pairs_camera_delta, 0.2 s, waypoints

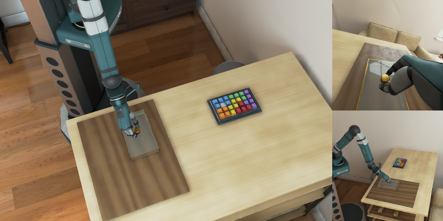R -118 80 1493, 42 51 76, -11 85 -51, 10, tips 16 29 124, 16 64 125, 6 44 68. Base. Camera 1372, -2 -51 -86

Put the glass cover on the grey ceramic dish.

position x=+0 y=-2 z=-3 rotation rx=-0.1 ry=+0.0 rz=+0.1 grip=-10 thumb thumb_x=+1 thumb_y=+15 thumb_z=-4 index index_x=+2 index_y=-14 index_z=-5 middle middle_x=+0 middle_y=+0 middle_z=-2 | base forward=+0 left=+0 turn_left=+0.0
